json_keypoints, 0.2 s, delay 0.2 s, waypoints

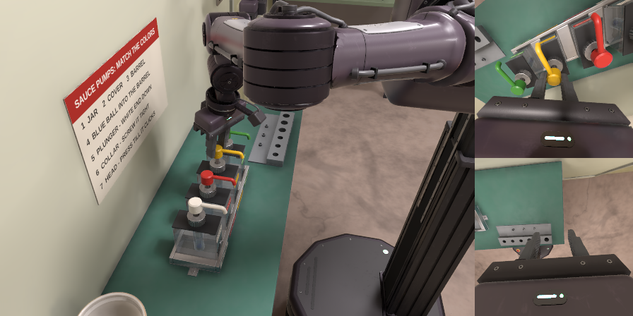R 485 -306 991, 0 0 -100, 1 -100 0, 51. L 473 139 907, 15 -8 -99, 49 87 0, 25. Base. Camera 277 792 1434, 17 -76 -63, -98 -22 0
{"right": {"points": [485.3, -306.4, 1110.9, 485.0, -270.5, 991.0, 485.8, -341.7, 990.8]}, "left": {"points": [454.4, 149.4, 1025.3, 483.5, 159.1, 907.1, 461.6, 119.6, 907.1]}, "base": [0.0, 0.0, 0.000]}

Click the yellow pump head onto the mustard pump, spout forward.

{"right": {"points": [486.6, -306.2, 1109.9, 486.3, -270.8, 989.8, 486.7, -342.0, 990.0]}, "left": {"points": [453.2, 149.2, 1008.0, 476.8, 148.9, 889.9, 466.6, 130.5, 889.8]}, "base": [0.0, 0.1, -0.001]}
